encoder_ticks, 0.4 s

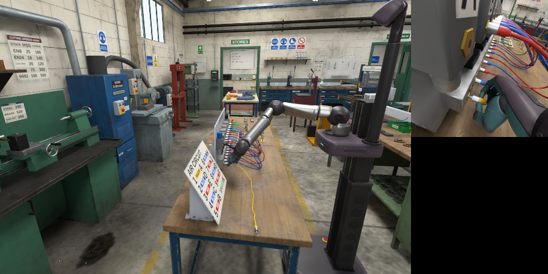R joints 17 86 51 69 69 -77 -17, 696 -23 59, 41 -2 -91, -6 -100 0, 1, tips 18 35 106, 18 57 108, 6 45 63, -10 43 56, -22 42 51. Torso joints 881. Base. Camera 631 1364 709, 14 -94 -31, -99 -15 -2
2245,3026,2625,2832,2829,1177,1859,1,18,35,106,18,57,108,6,45,63,-10,43,56,-22,42,51,881,0,0,2048

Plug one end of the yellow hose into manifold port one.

2234,3032,2626,2804,2828,1184,1842,0,22,58,90,24,35,90,6,45,63,-11,43,56,-22,42,51,881,0,0,2048
